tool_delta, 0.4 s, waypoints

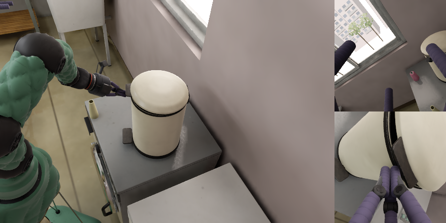R -121 798 751, 74 62 27, 58 -79 21, 2. L -447 413 771, 94 7 35, 34 13 -93, 102. Camera 1155, 6 77 64, 100 -8 0

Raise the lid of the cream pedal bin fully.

R495595459501496503498 L500500500
